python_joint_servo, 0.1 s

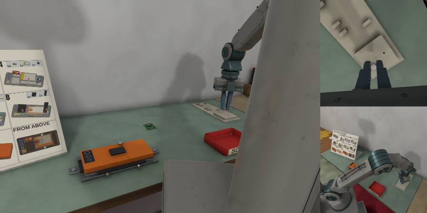R joints 24 45 30 95 -29 49 21, 605 -34 50, -2 -1 -100, -4 -100 1, 10. Torso joints 482. Base. Camera -196 232 325, 94 1 -34, 3 -100 5
arm.servo_j([0.419, 0.785, 0.524, 1.652, -0.503, 0.859, 0.362])
arm.gripper.move(0.010)
torso.move(0.482)
base.move(0.000, 0.000, 0.000)

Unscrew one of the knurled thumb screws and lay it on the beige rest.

arm.servo_j([0.423, 0.782, 0.527, 1.665, -0.502, 0.843, 0.362])
arm.gripper.move(0.006)
